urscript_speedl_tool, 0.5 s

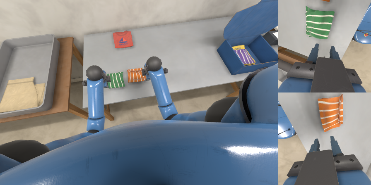R 56 664 416, -7 95 30, -14 -30 94, 40. L -222 665 360, -6 96 28, 17 29 -94, 40. Base. Camera 1594, 0 92 40, 100 0 0

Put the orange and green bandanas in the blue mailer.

speedl(in_tool([0.080, 0.023, 0.084, 0.22, -0.04, 0.07]), a=5) # right
rq_move(147) # right
speedl(in_tool([0.068, -0.007, 0.077, -0.19, 0.00, 0.04]), a=5) # left
rq_move(146) # left
set_base([0.000, 0.000, 0.000])
